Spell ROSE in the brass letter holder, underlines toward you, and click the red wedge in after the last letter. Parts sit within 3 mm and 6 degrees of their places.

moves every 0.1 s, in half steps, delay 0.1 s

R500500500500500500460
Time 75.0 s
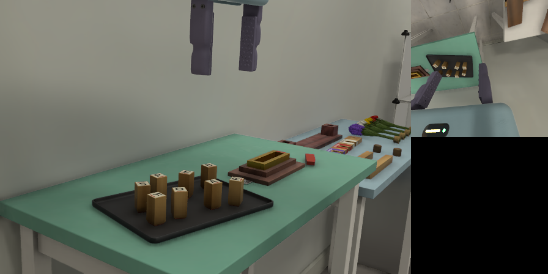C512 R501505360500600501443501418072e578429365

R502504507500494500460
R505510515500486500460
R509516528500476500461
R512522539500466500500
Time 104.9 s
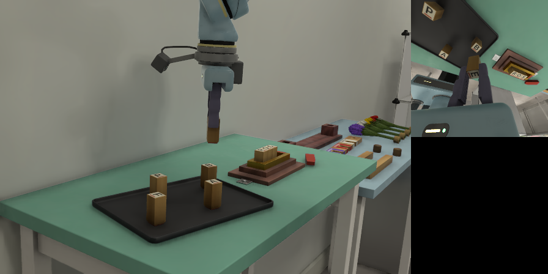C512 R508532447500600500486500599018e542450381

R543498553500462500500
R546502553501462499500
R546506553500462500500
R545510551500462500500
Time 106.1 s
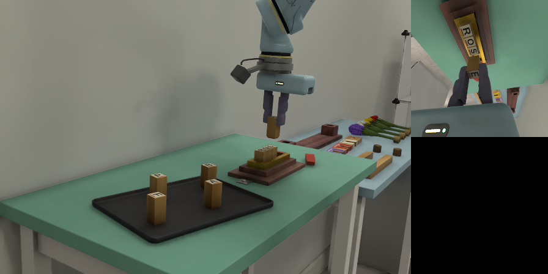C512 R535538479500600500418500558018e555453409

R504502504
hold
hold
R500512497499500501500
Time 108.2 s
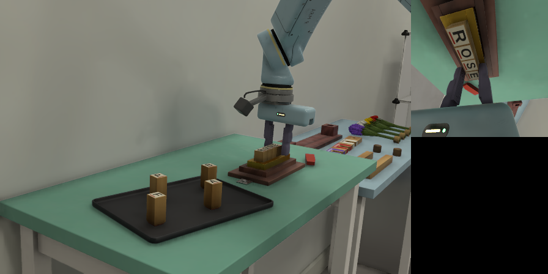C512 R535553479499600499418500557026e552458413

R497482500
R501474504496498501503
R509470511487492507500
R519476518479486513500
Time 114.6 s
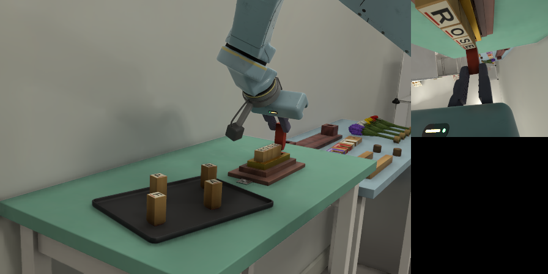C512 R538541482539572557418500557017e528466382

R499514499
R501518499
R503520500
R501522501
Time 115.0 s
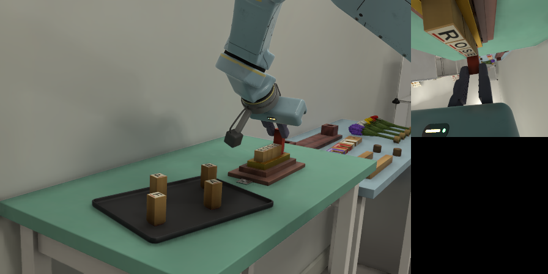C512 R538545482539572557417500556017e526468383

R500524500
R499524499
R499530499
R500530500
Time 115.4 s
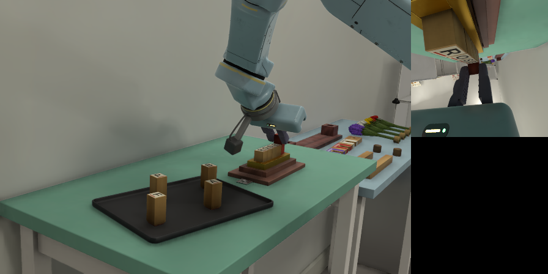C512 R538547482540570559417500556018e524470383

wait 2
R500516500
R499508499
R499500499
R500494500
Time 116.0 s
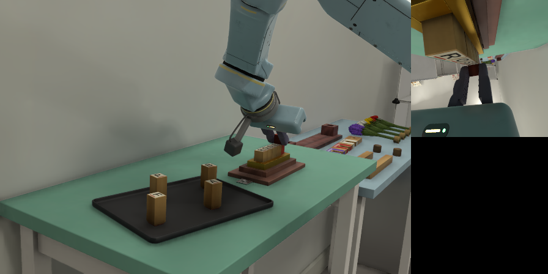C512 R538547482540571558417500556017e525470383

R500492500
hold
hold
hold
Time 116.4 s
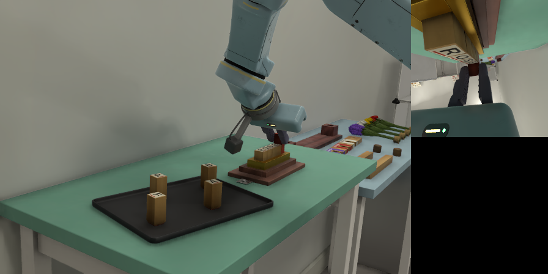C512 R538546482539572558417500556017e526469383

R499502499
R499506499500500500512
R500506500
hold
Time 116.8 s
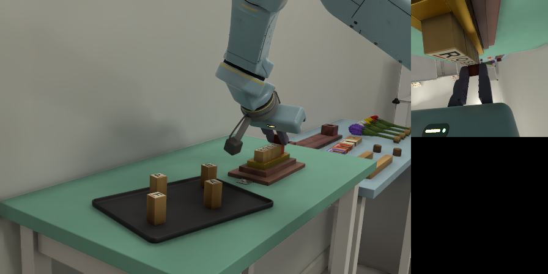C512 R538547482539571558417500556029e525470383

hold
R500500497
R499490499
R497474500
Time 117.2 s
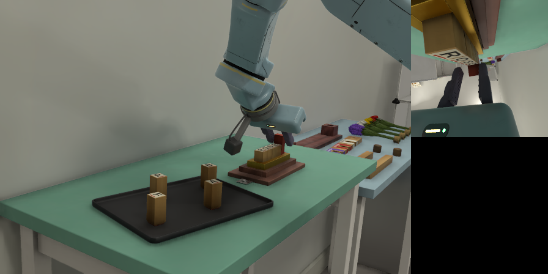C512 R537546482539572558417500556029e525469383

R496448499
R493426493500500500540
R487416482500500500540
R480422472500500500540
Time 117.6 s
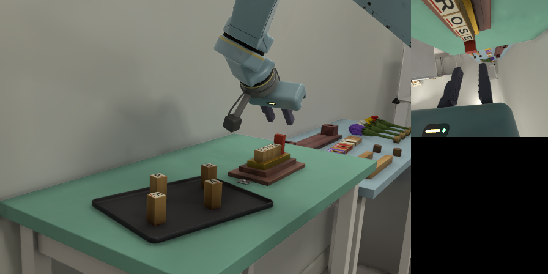C512 R536532480539572558417500556038e530461379

R481442474500500500534
R487462482
R494484492
hold
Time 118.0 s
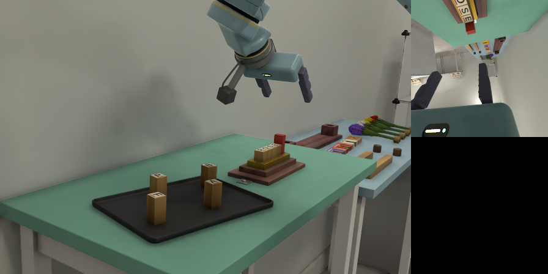C512 R533523476539572557417500556072e533457374

hold
hold
hold
hold
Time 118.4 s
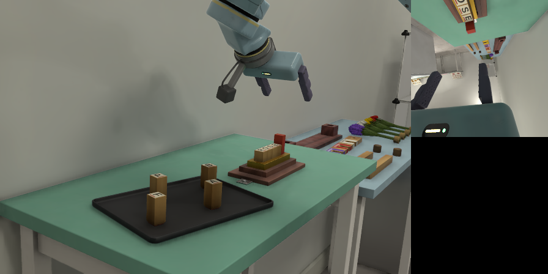C512 R533523476539572558417500556072e533457374

hold
hold
hold
hold
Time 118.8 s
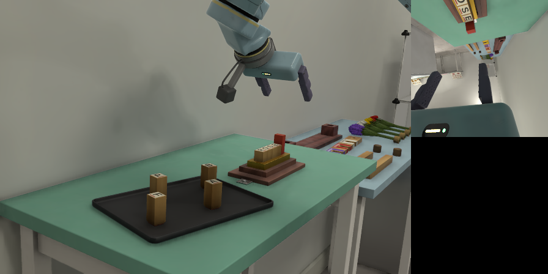C512 R533523476539572558417500556072e533457374

done
